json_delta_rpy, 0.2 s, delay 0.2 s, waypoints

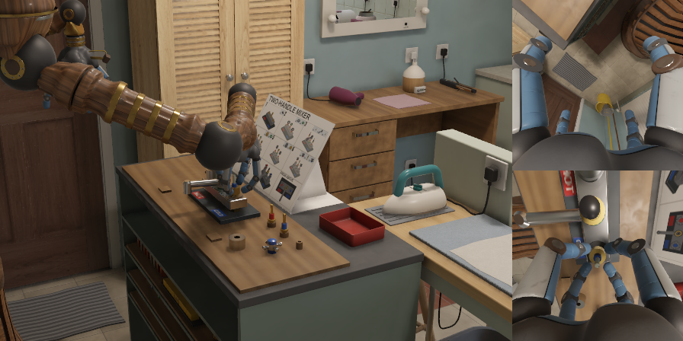R 661 -28 111, 0 21 -98, 65 -74 -16, 42, tips 0 -31 179, 30 0 179, 0 30 179, -31 0 179. L 342 486 283, 0 0 -100, 0 -100 0, 195, tips 0 110 179, 110 0 179, 0 -110 179, -110 0 179. Base. Camera -133 -1830 884, 40 85 -35, 90 -43 -1

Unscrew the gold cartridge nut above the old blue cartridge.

{"right": {"position": {"x": 0.1, "y": 1.2, "z": -7.1}, "rotation": {"roll": -2.0, "pitch": 4.1, "yaw": -20.7}, "grip": 0.16, "thumb": {"thumb_x": 0.0, "thumb_y": 4.9, "thumb_z": 0.0}, "index": {"index_x": -5.7, "index_y": 0.0, "index_z": 0.1}, "middle": {"middle_x": 0.0, "middle_y": -6.3, "middle_z": 0.1}, "ring": {"ring_x": 7.3, "ring_y": 0.0, "ring_z": 0.1}}, "left": {"position": {"x": 0.1, "y": -0.3, "z": 0.1}}, "base": {"forward": 0.2, "left": 0.3, "turn_left": 0.0}}
